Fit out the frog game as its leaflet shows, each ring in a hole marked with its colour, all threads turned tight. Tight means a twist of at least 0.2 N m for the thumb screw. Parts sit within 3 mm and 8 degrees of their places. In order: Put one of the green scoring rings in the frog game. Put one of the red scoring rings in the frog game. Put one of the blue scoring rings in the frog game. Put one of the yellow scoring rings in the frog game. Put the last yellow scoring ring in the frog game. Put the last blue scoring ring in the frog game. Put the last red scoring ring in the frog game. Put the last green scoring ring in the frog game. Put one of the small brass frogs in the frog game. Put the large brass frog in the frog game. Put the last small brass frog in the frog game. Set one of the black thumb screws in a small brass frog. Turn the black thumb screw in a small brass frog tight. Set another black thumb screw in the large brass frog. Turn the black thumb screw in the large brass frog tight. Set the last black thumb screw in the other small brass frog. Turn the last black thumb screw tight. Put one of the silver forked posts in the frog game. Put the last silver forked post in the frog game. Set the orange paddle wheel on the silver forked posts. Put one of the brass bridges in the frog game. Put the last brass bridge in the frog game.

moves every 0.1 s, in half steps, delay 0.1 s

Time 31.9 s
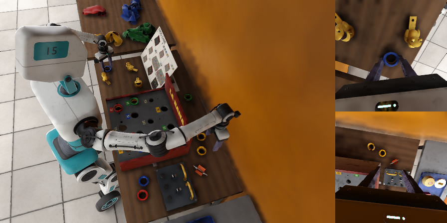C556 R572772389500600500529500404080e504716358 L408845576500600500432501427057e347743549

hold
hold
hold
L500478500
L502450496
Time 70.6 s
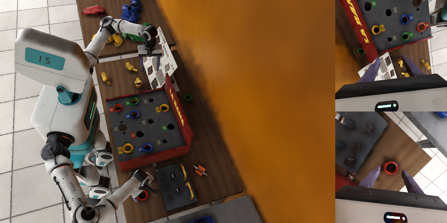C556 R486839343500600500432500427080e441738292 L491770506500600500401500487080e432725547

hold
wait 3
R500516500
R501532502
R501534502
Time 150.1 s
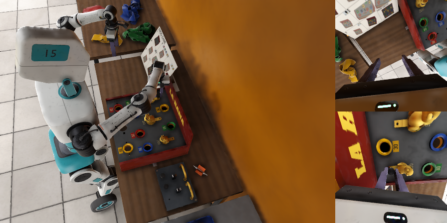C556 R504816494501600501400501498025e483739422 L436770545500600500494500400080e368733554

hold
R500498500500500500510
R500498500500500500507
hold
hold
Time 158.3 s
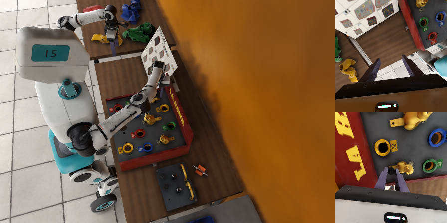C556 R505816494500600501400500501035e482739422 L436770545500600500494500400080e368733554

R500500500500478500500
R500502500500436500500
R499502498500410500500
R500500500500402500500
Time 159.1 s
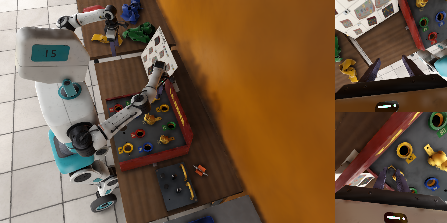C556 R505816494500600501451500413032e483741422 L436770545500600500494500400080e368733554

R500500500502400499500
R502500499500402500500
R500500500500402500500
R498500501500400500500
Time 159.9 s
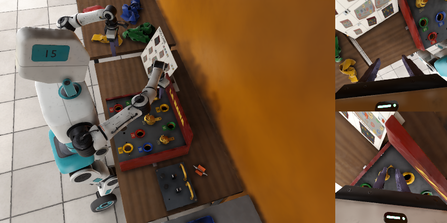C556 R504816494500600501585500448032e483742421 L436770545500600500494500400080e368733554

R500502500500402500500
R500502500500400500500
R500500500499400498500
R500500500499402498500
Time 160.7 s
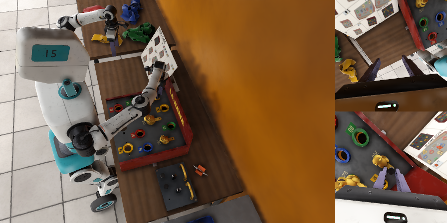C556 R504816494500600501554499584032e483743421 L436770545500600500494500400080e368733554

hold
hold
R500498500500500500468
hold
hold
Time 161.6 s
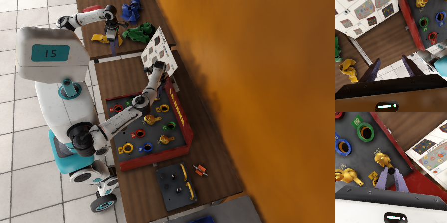C556 R505816494500600501551499586024e483743421 L436770545500600500494500400080e368733554

R500500500500566500500
R500500500500592500500
R500500500500600500500
R500500500501602502500
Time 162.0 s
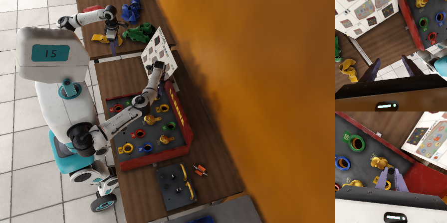C556 R504816494500600501582499558024e483743421 L436770545500600500494500400080e368733554

R500500500501602502500
R500500500500602503500
R500500500500602503500e495492504
R500500500501602502500
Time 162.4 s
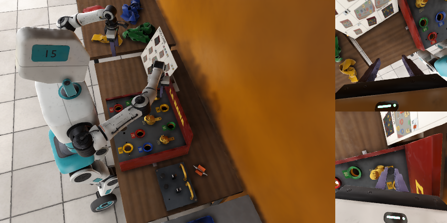C556 R504816494500600501597500474024e483742422 L436770545500600500494500400080e368734554

R500500500501602502500
R500500500501602502500
R500500500501602502500
R500500500501602502500
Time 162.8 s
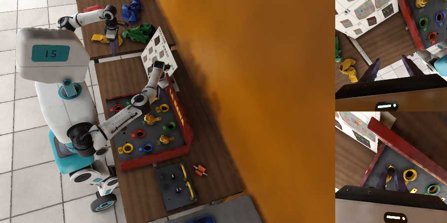C556 R504816494500600501559500419024e483741421 L436770545500600500494500400080e368734554

R500500500501602502500
R500500500501602502500
R502500499501602502500
R502500499501602502500
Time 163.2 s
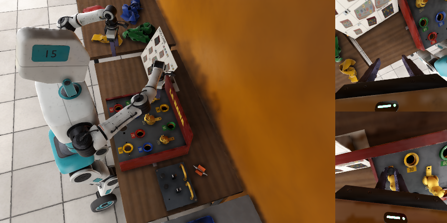C556 R504816494500600501485501401024e483741422 L436770545500600500494500400080e368734554

R502500499500604500500
R500500500498582501500
R498500501500540500500
hold
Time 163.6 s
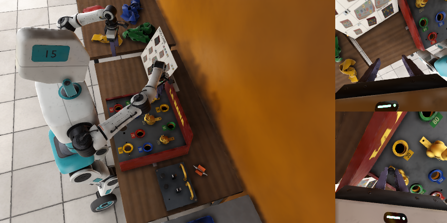C556 R505816494500600501423500437024e483740422 L436770545500600500494500400080e368734554

R500502500500502500500
hold
hold
R500502500500518500500
R500502500500534500500
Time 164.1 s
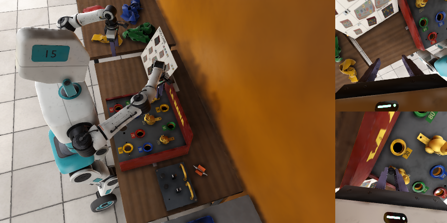C556 R505816494500600501422501438024e483740422 L436770545500600500494500400080e368734554

R500502500500526500500
hold
hold
R500502500501520502500
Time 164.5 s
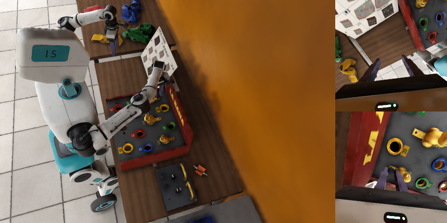C556 R505816494501600501413501450024e483740422 L436770545500600500494500400080e368734554

R500502500501534502500
R500502500500526500500
hold
hold
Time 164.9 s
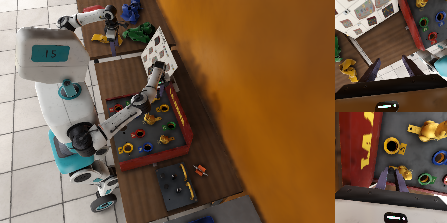C556 R504816494500600501407501464024e483739421 L436770545500600500494500400080e368734554

R500502500498544501500
R500502500498580501500
R500502500500558500500
R500502500500522500500
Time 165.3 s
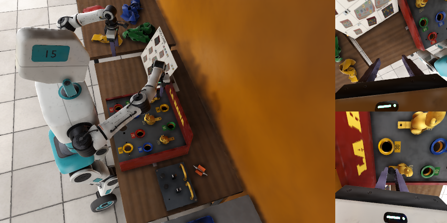C556 R504816494500600500400500493025e482739422 L436770545500600500494500400080e368734554

hold
hold
R500502500500502500513
hold
hold
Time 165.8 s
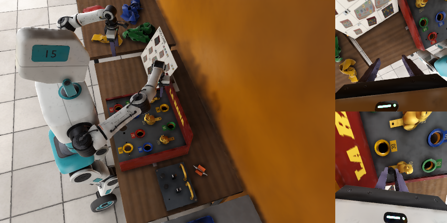C556 R504816494500600500400500502024e482739422 L436770545500600500494500400080e368734554

hold
hold
hold
R500496500
R500476500
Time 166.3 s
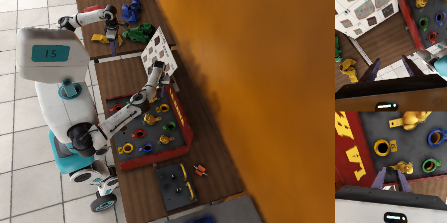C556 R504816494500600500400500503037e482739422 L436770545500600500494500400080e368734554

R502456496
R504444478501496502500
R505442455501494502500
R513452422500492500500
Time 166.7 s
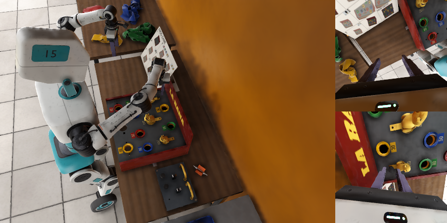C556 R505808492500600501400500501037e485734419 L436770545500600500494500400080e368734554

R515464398498488501500
R518476381498486501500
R518486374498486501500
R517494370498486501500
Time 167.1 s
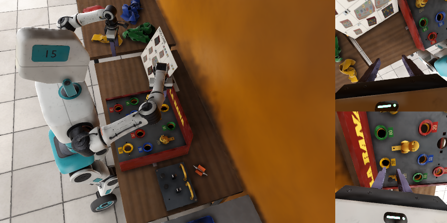C556 R508799471501600501400501493037e496725396 L436770545500600500494500400080e368734554

R518496371498486501500e518486378
R518496381497488502500e507490389
R515496393497490502500
R512498420498492501500
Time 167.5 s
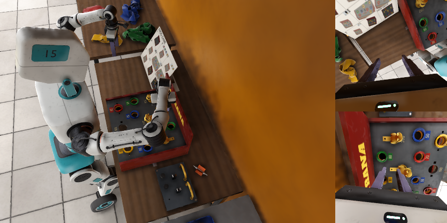C556 R512798441500600501402501483037e500722364 L436770545500600500494500400080e368734554

R508500450498496501500
R502500476
hold
hold
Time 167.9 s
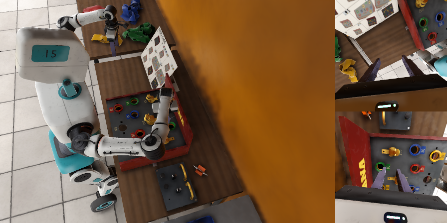C556 R513797431500600501402500480037e499722357 L436770545500600500494500400080e368734554

hold
hold
R502502499
hold
R500502500
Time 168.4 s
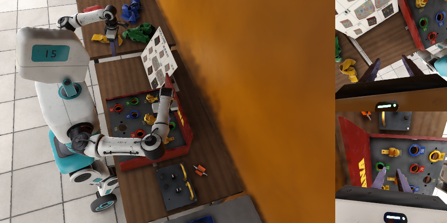C556 R513797431500600501402500480037e499722357 L436770545500600500494500400080e368734554

hold
hold
hold
B500500495
B501500481
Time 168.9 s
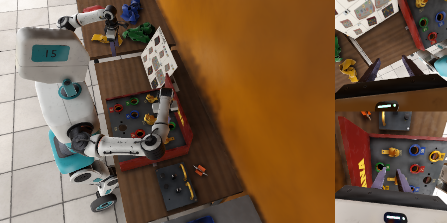C556 R513798431500600501402500480037e499722357 L436770545500600500494500400080e368734554

R502500499 L502500499 B503500463
R502502496 B504500452
L503500498 B503500452
B502500463
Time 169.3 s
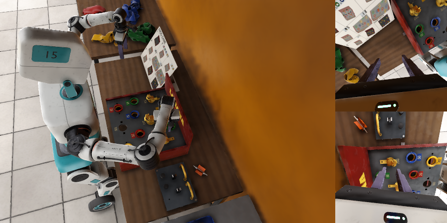C556 R515798417500600501400500492037e494722347 L452770539500600500482500402080e382734555

R498498501 B501500481
R500498503
L498500504
hold
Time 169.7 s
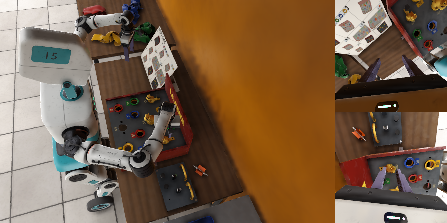C556 R515798411500600501400500497037e489722340 L458770536500600500477500403080e393733556

R500500500
hold
hold
R500510480
R500524456500500500507
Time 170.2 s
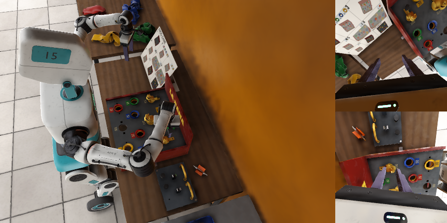C556 R515798411500600501400500497037e489722340 L458770536500600500477500403080e392734556

R499540427
R498550405
R497558394
R497562394
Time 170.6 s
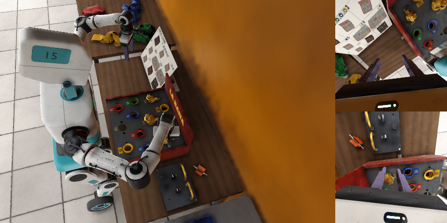C556 R515806396500600501400500497041e485727327 L458770536500600500477500403080e392734556

R497568404
R498572418
R500574438e476522470
R501570460
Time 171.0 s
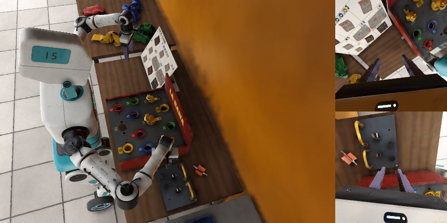C556 R514821375500600501400500497044e476736312 L458770536500600500477500403080e392734556

R500556480
R500542493
R500522500
hold
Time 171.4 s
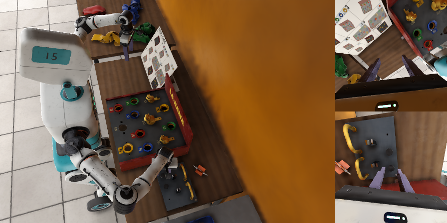C556 R514834369500600501400500497044e475739310 L458770536500600500478500403080e392734556

R500500500
hold
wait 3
R500514497
R499526496
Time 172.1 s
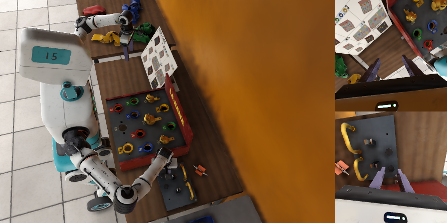C556 R514834369500600501400500497044e475740311 L458770536500600500477500403080e392734556

R500528497
R500520500
R500510500
R500504500
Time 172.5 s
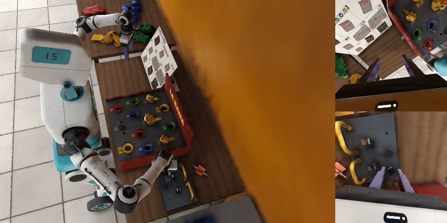C556 R514840368500600500400500497044e476741311 L458770536500600500477500403080e392734556

hold
R500500500500498500460
R500498500500498500460
R500498500500500500460
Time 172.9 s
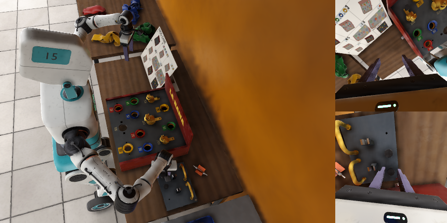C556 R514840368500600500400500496044e476742311 L458770536500600500477500403080e392734556

R501500502500500500470
hold
hold
hold
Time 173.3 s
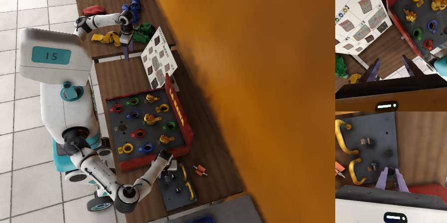C556 R514840368500600500400500496025e476741312 L458770536500600500477500403080e392734556

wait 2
R500494500
R500488500
R500482500
R499478498
R499468498500492500500
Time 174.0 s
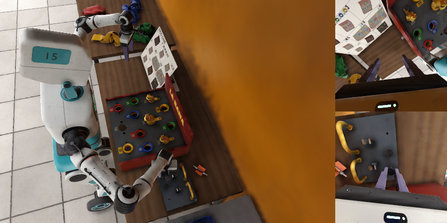C556 R514838369500600501400500496025e475741311 L458770536500600500477500403080e392734556

R500456500500478500500
R500438500500450500500
R501424502498426501500e490472493
R498424504498416501500e493470497
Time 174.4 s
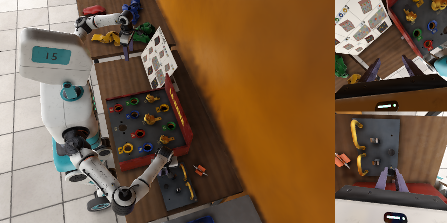C556 R514828368500600501403501476025e473738309 L458770536500600500477500403080e392734556

R499428508500412500500
R499434516500412500500
R498440521500412500500
R498446528500412500500
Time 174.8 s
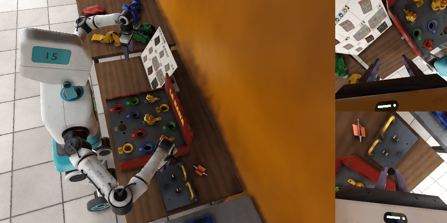C556 R514812370500600501438501421025e472733309 L458770536500600500477500403080e392734556

R498454536500412500500
R498460541500412500500e521474529
R497468547500412500500
R496474550500412500500
